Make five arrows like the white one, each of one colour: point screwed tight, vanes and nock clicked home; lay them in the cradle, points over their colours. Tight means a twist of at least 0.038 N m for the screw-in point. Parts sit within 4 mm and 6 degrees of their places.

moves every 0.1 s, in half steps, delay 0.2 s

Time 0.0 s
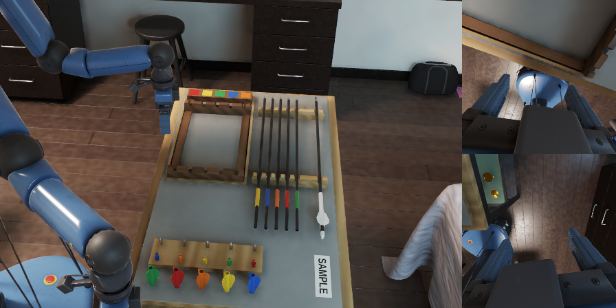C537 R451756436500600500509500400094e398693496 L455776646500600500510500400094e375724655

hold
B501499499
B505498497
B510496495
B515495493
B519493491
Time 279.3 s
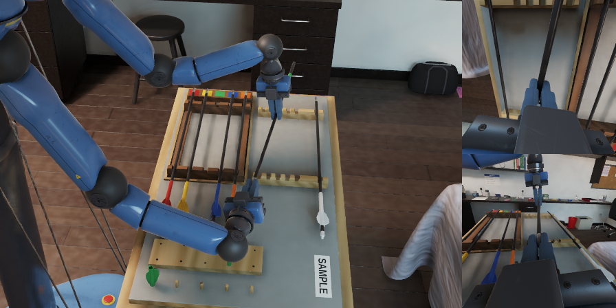C537 R519765564524500597594476477007e433733520 L540768644514599496404515524008e453726640

R500498500524500604500
R498498500524500606500
R498500500524500606500
R500500500524500604500
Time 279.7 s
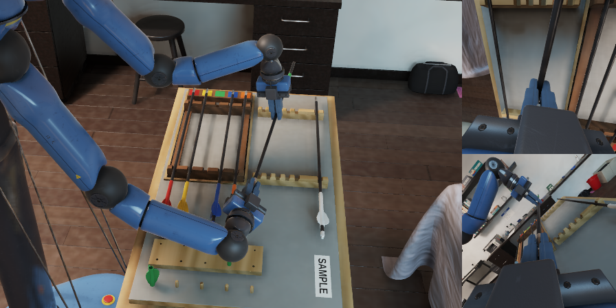C537 R519765564524500597581555480007e433733520 L540768644514599496404515524008e453726640

R500498500524500606500
R500498500524500606500
R500500500526500606500
R500500500526500606500
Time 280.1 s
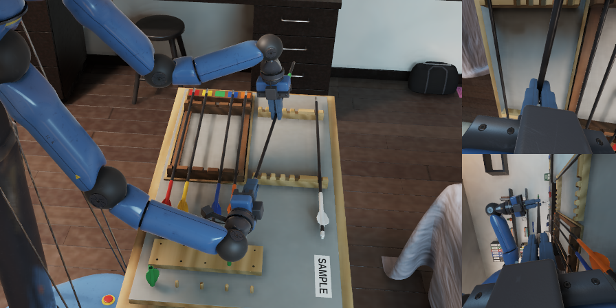C537 R519765564524500597516599496007e433733520 L540768644514599496404515524008e453726640

R500498500524500606500
R500498500524500604500
R498500500524500604500
R498500500526500606500
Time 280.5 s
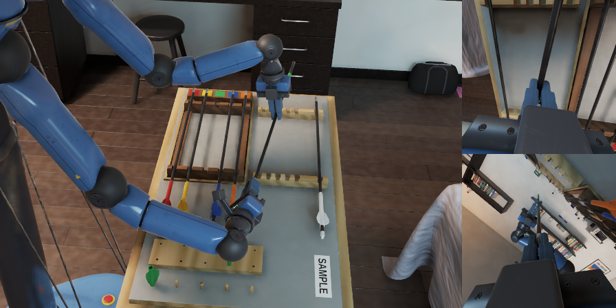C537 R519765564524500597440578515007e433733520 L540768644515599497404515524008e453726640

R500500500526500606500
R500498500524500606500
R500498500524500606500
R500500500524500606500
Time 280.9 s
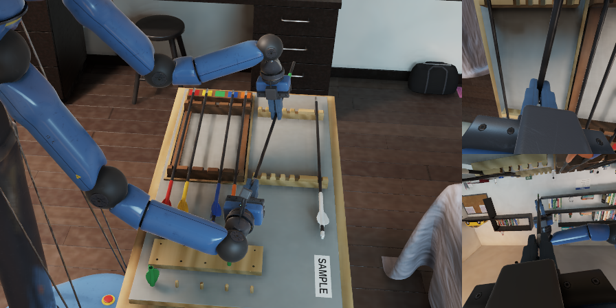C537 R519765564524500597403497524008e433733520 L540768644514599497404515524008e453726640

R500500500525500608500
R498500500524500606500
R498500500524500606500
R500498500524500606500
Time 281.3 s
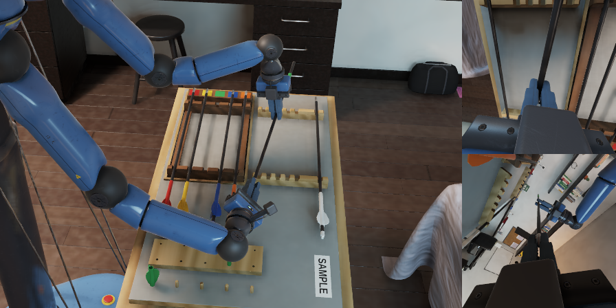C537 R519765564524500597437424516008e433733520 L540768644514599497404515524008e453726640

R500498500524500598511
R500500500515500561500
R500500502505500522500
R500498502500500504500
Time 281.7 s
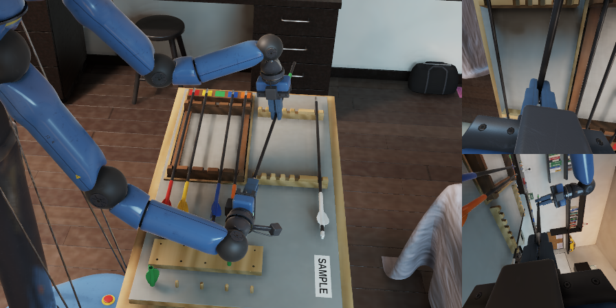C537 R519765564524500597504400499008e433733520 L540768644514599496404515524008e453726640

R498500500
hold
hold
hold
R500498500489500455500 L500498504
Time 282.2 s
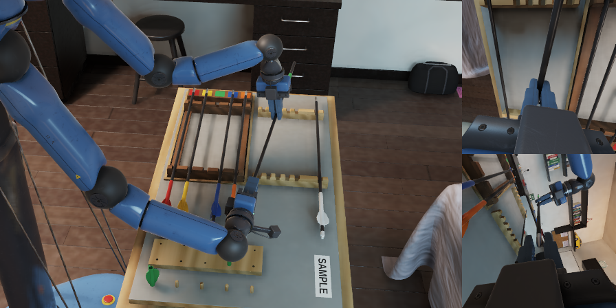C537 R519765564524500597508400498019e433733520 L540768644515599496404515524008e453726640

R500498498479500410500 L501498512
R500500498476500394500 L504498520
R500500498476500394500 L505500526
R498500498476500394500 L505500524498496500500
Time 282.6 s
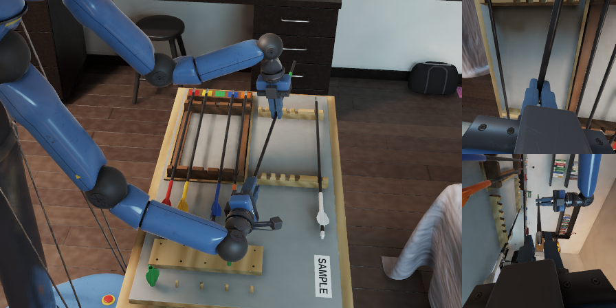C537 R519765564524500597475403506019e433733520 L540768645514599497404515524008e453726641

R498498498476500394500 L504500516498490500500
R498498498476500394500 L501498508498482500500
R500500498476500394500 L500498502496474500500
R500500498476500394500 L500498500494464501500
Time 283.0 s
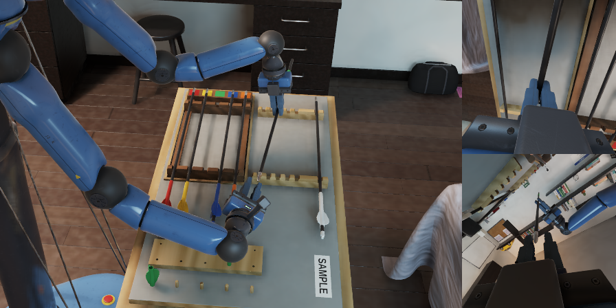C537 R519765563524500597414454521019e433733520 L541768650514599496403515521008e455725643

R500498498476500394500 L500498500494454501500
R498500498475500392500 L498500500492448503500
R498500498476500400513 L498500500492444503500
R491502495481498438500 L500498500492442501500
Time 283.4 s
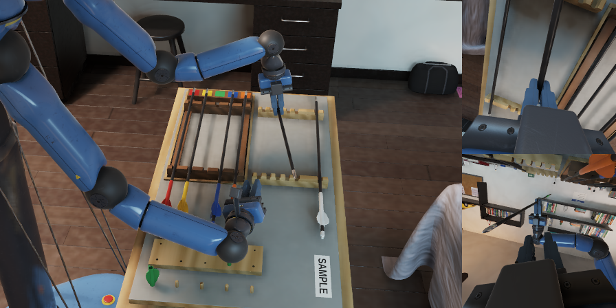C537 R519765563524500597409535523019e433733520 L541768650515599496401515493008e455725643

R484506488483496476500 L500498498490442501500
R471510479479492490500 L500498498490442503500
R460514470471490491500 L500498500492442503500
R456514467467488490500 L498498500492442501500
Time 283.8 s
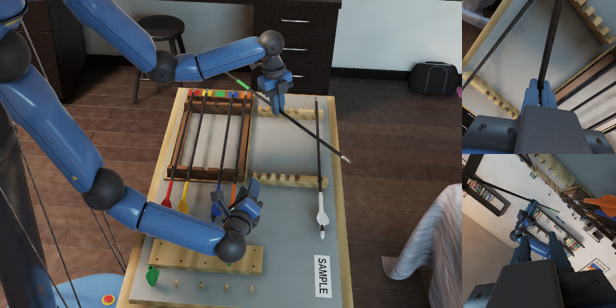C537 R517766561522506597437577509032e431734519 L541768650515599496417510445008e455725643

R456516467467488490500 L498500500490442501500
R456516467467488490500 L500500500490442501500
R456516465467488490500 L500498500492442503500
R458518465466488488500 L500498500492442503500
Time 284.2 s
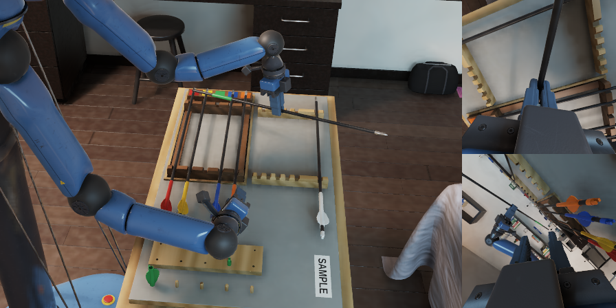C537 R507770554515529595443581484032e423738519 L541768650515599496449504414008e455725643

R458518465466488488500 L500500500490442501500
R455516463467488490500 L498500500490442501500
R455516463465488490500 L498498500492442501500
R457516463465488490500 L500498500492442501500
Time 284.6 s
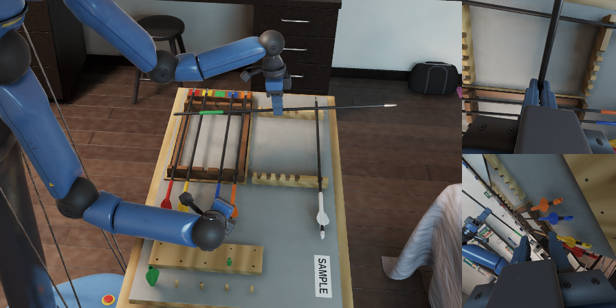C537 R497774546511552585453578458032e416741520 L541768650514599496492497400008e455725643

R457514463467486490500 L500500500490442503500
R457514461467486490500 L500500500490442503500
R459516460467488490500 L500498500492442501500
R459516460467488490500 L500498500492442501500
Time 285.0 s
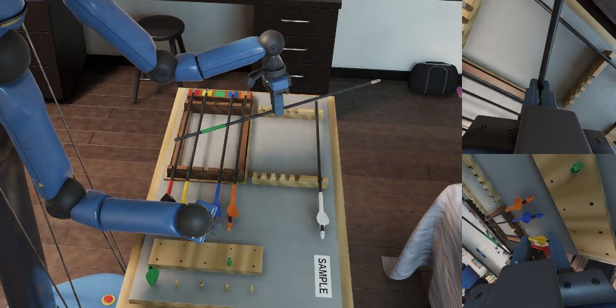C537 R488777537508572569464567435032e408743522 L541768650514599496537491407008e455725643

R457514461465488490500 L500498500492442501500
R455512461465488492500 L498498500492442501500
R455512459465488496500 L498500500492442503500
R455514457466488500500 L500500500490444503500
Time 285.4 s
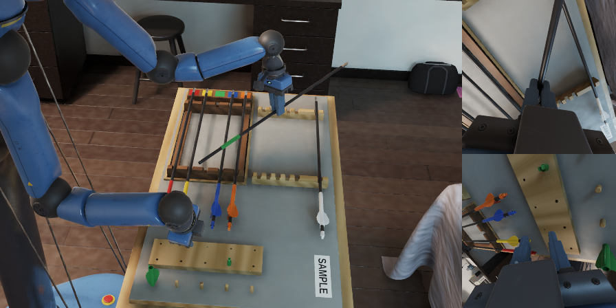C537 R478780528509587548475549417032e400745524 L541768650515599497573487433008e455725643

R455514457464486504500 L500500500492450501500
R455512457464486506500 L500500500494464501500
R455512457464488504500 L500498500496478500500
R457510461468490504500 L500498500500488500500
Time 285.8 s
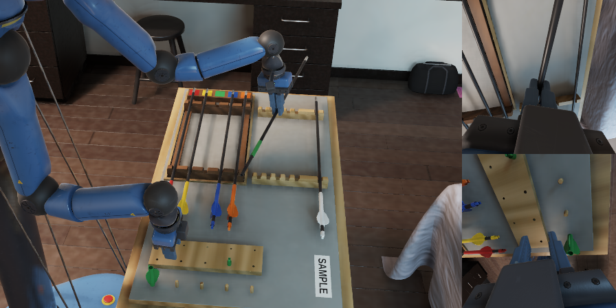C537 R468783519504597524484525404032e392745527 L541768650515599496594485469008e455725643

R464508468472490503500
R477504478482494502500
R489502489492498501500
hold
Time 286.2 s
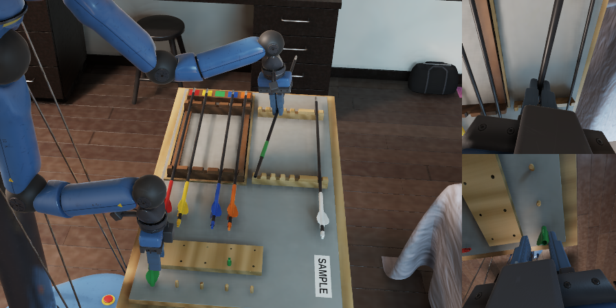C537 R459785511501600502491502400032e384745529 L541768650515599497596485476008e455725643

hold
R500500500
hold
hold
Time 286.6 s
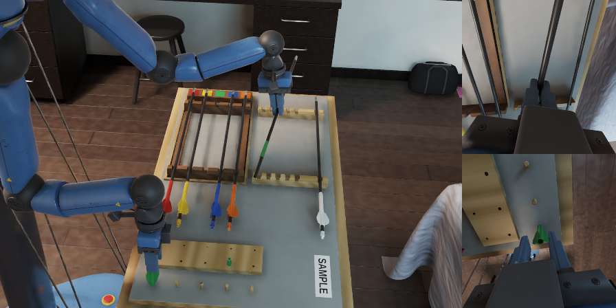C537 R459786510500600500491500400032e383745530 L541768650515599497596485476008e455725643

R500506500
R500514500
R498524500
R498532500
R500534500
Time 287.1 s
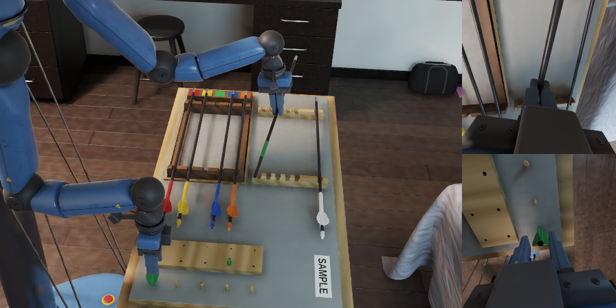C537 R459788510500600500491500400032e383745530 L541768650515599497596485476008e455725643

R500532500498500500500
R500526500
R500518500
R500510500
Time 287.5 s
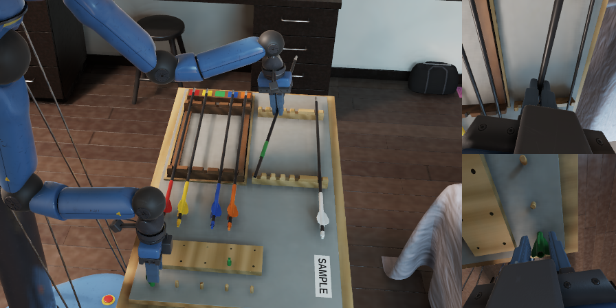C537 R458795510500600500491500400032e382745530 L541768650515599497596485476008e455725643

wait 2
R500498500500500500468
hold
R500500500
hold
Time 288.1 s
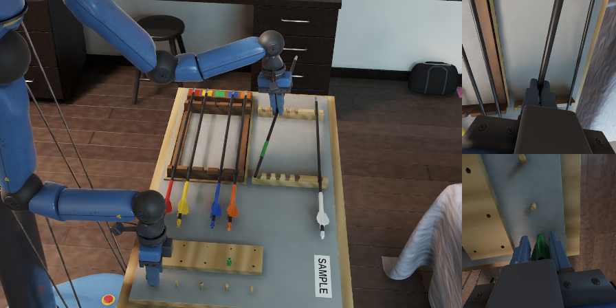C537 R458797510500600500491500400032e381745530 L541768650515599497596485476008e455725643

hold
hold
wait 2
R500494500
R500486500
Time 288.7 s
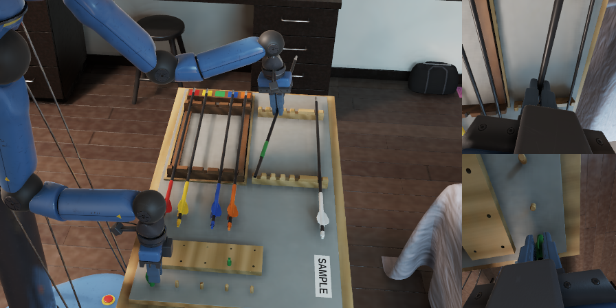C537 R459797510500600500491500400016e381745530 L541768650515599497596485476008e455725643

R500474500
R500466500
R502462504504500500500
R509464509508500499500
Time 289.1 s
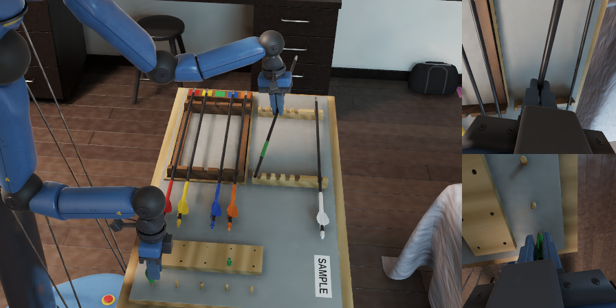C537 R459794510500600499491500400016e382745530 L541768650515599497596485476008e455725643

R524472519518500498500
R536480530528502497500
R545484537534504496500
R549484541536502494500
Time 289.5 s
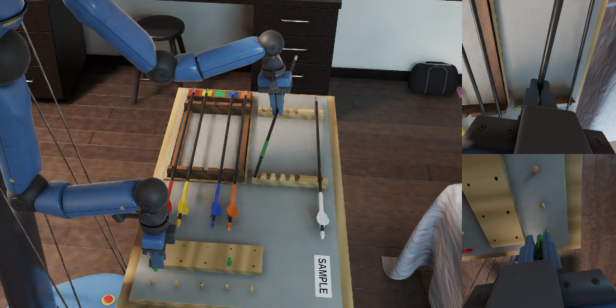C537 R462786514502600509491510401016e385745529 L541768650515599497596485476008e455725643

R549484543538502494500
R549484543538504494500
R551484542538504494500
R551482542538504494500
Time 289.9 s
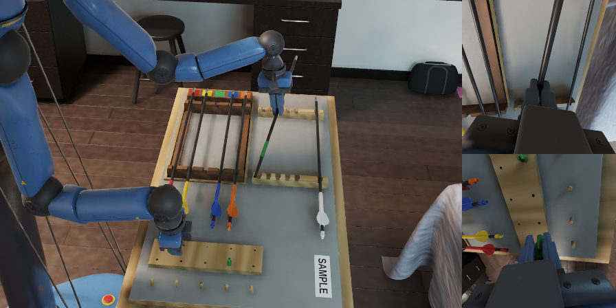C537 R473783523506593536490537407016e394745526 L541768650515599497596485476008e455725643

R551482542538504494500
R551482540538502494500
R549482541538502494500
R549480541538504494500
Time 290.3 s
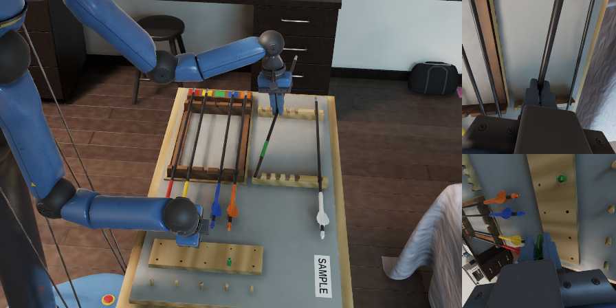C537 R485779532511579561490562422016e403744523 L541768650515599497596485476008e455725643

R551480540538504494500
R549480539538504494500
R549480539538504494500
R551478538538504494500
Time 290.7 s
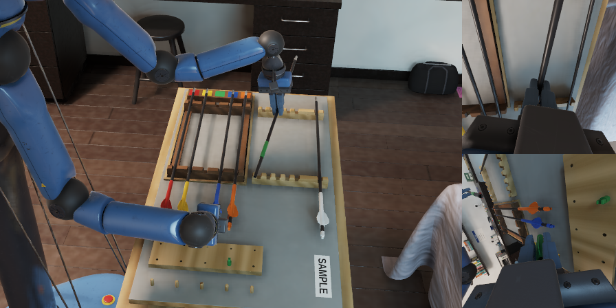C537 R496775541516557580492582443016e410742520 L541768650515599497596485476008e455725643

R551478538536504494500
R549478537536504494500
R549478537538504494500
R548480535536504494500
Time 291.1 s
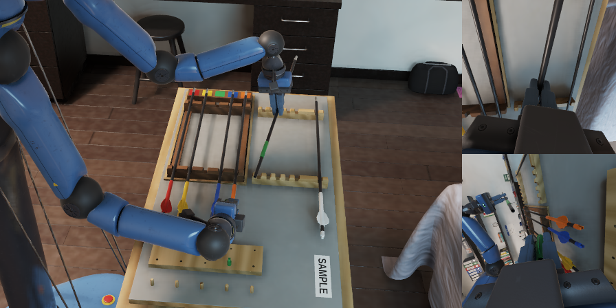C537 R508770549521532593495595468016e419739519 L541768650515599497596485476008e455725643

R544482533532502496500
R536484530526502497500
R523490525516502498500
R510496521508502499500
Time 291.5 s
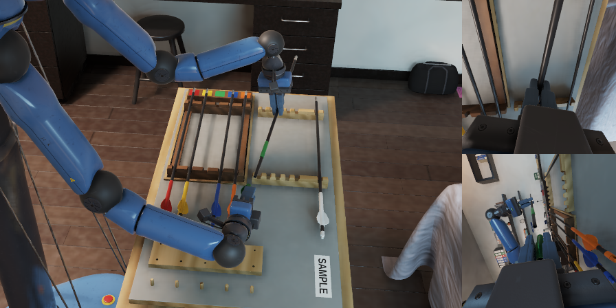C537 R518766557523506597499600494016e431734517 L541768650515599497596485476008e455725643

R503498512
R501498506
hold
hold
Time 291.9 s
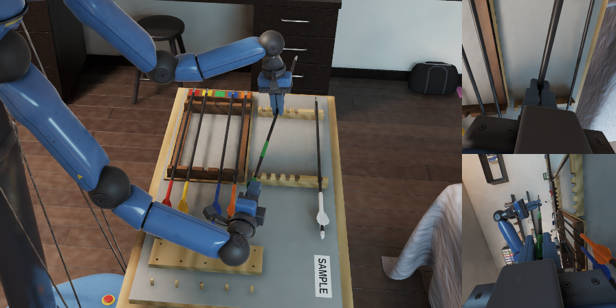C537 R521765560525500597500600500016e435731518 L541768650515599497596485476008e455725643

hold
R500500500
R500500502
R501500506
R501500508
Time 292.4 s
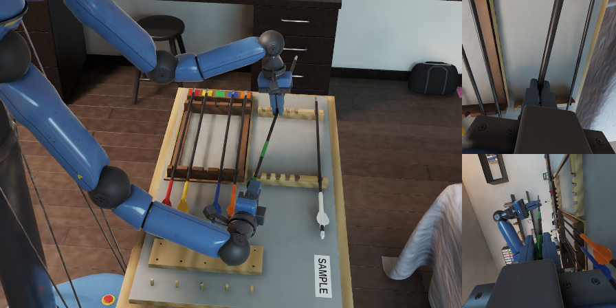C537 R521765561525500597499600500016e435731519 L541768650515599497596485476008e455725643

R501500510
R501500510
R501500512
R501500512
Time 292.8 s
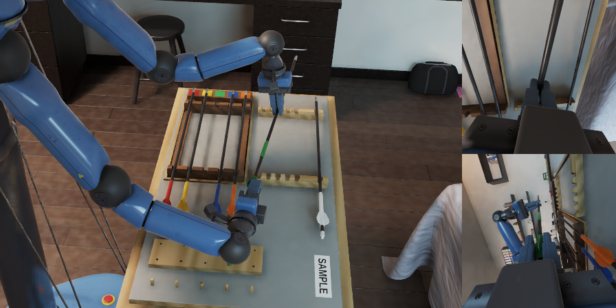C537 R521765562524500597500600500016e436731519 L541768650515599497596485476008e455725643

R501500508
R500500504
hold
R500498500
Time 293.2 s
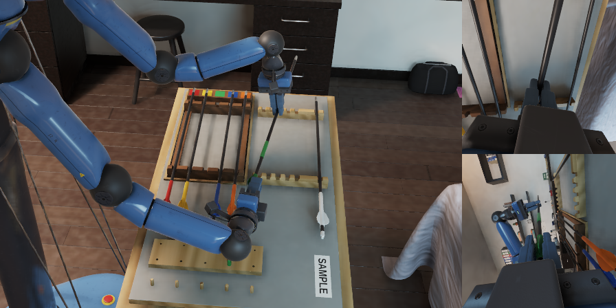C537 R522765564524500597500600500016e436731520 L541768650515599497596485476008e455725643

hold
hold
R501500510
R505500522
R508498537
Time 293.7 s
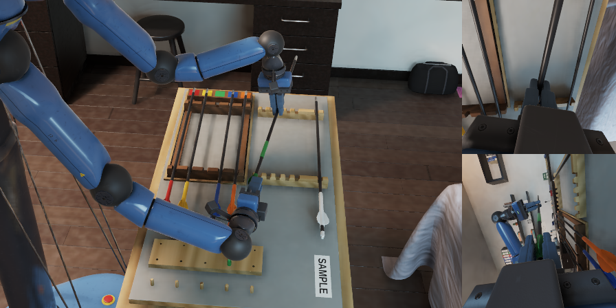C537 R522765565524500597499600500016e436731520 L541768650515599497596485476008e455725643

R512498551
R512500555
R512500555
R512498551
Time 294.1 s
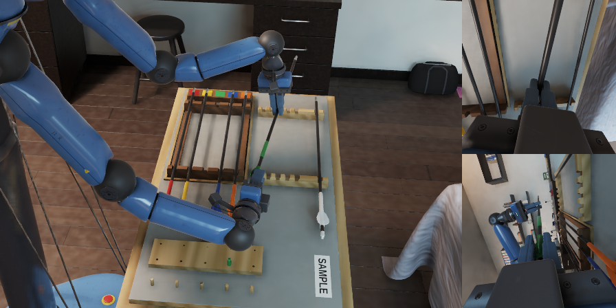C537 R524765574524500597499600500016e438730523 L541768650515599497596485476008e455725643

R509498543
R508500535
R506500532 L500498496498500500500
R506498534 L497500490
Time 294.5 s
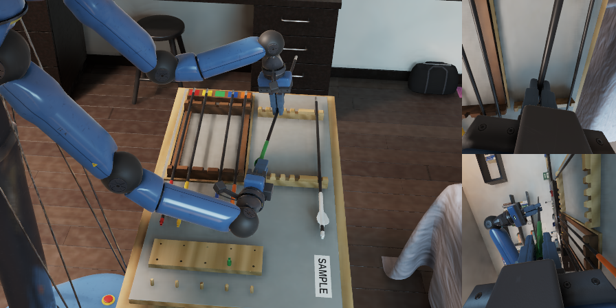C537 R527765584524500597499600500016e441728528 L541768651515599497596485476008e455725643

R506498536 L496502484
R506496532500500498500
hold
R503498524
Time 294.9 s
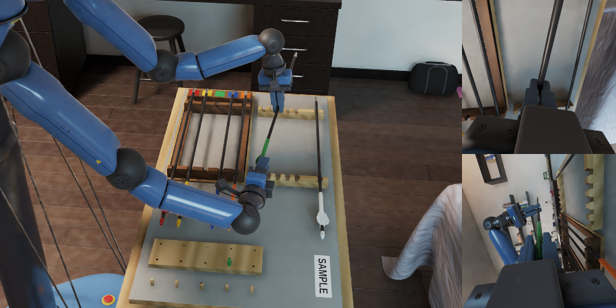C537 R528766587524500597499600500016e444726529 L542768653515599499596485477008e455725644

hold
hold
R500498514
R497498506
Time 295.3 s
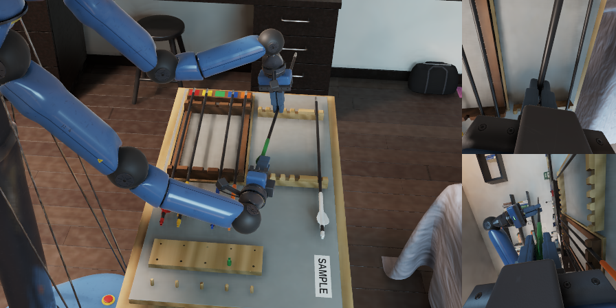C537 R528766587524499597500600501016e445726529 L542768653515599499596485477008e455725643

R496498496
R492498487
R494498487
R495500489500500500516
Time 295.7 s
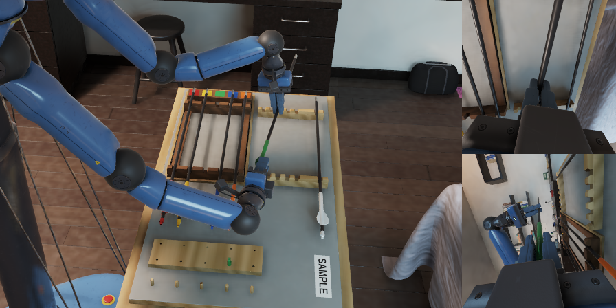C537 R527765586524500597500600500016e443727529 L541768651515599498596485476008e455725643

hold
R497500494
hold
hold
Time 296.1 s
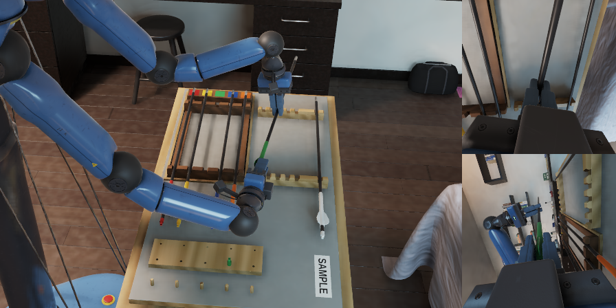C537 R527765584525500597500600500016e441728528 L541768650515599497596485476008e454725643

hold
hold
hold
R496500484
R492500467500500500496
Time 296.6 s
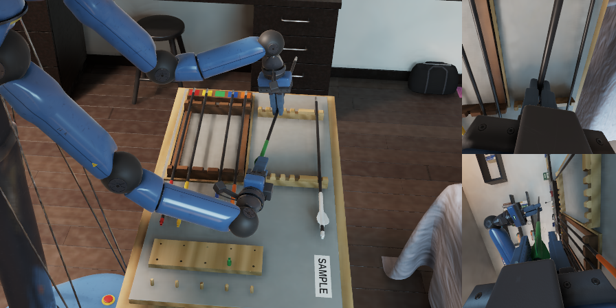C537 R527765584525500597500600500032e441728528 L541768650515599496596485476008e455725643

R486500445
R481500428498498500500
R479506428490498501500
R481510440482498502500
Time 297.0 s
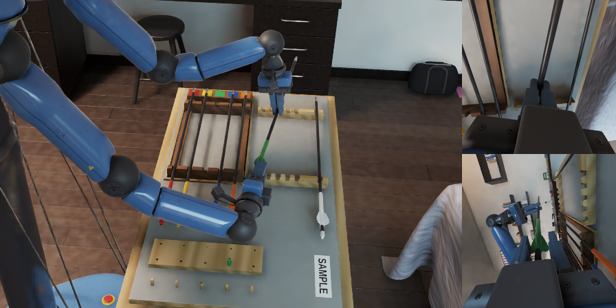C537 R525765577525500597500600500028e439730525 L541768650515599496596485476008e455725643

R483518456474498505500
R486522467466498506500
R485524472462496506500
R484524470462496504500
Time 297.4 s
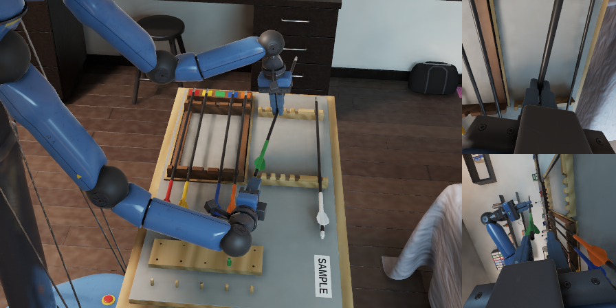C537 R521768563523513596498599487028e433733520 L541768650515599496596485476008e455725643

R484524468462496504500
R486522465462496506500
R486522465462498506500
R484522468462498504500
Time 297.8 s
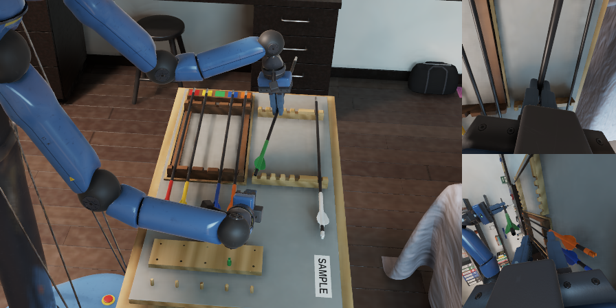C537 R517773556520541589494591459028e429735520 L541768650515599496596485476008e455725643

R484522468462496506500
R484522468462496506500
R486522465462496504500
R484522464462496506500
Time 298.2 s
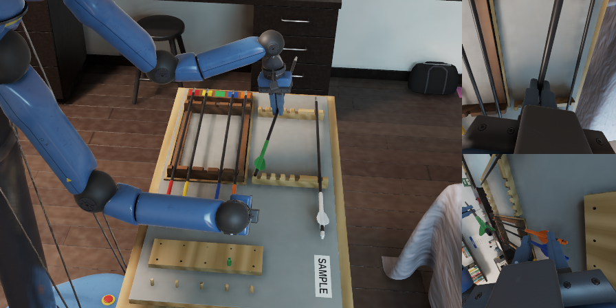C537 R514779548515566574491575435028e427736521 L541768650515599496596485476008e455725643

R484520464462496506500
R486518463462498506500
R486518463462498506500
R486518463462496506500
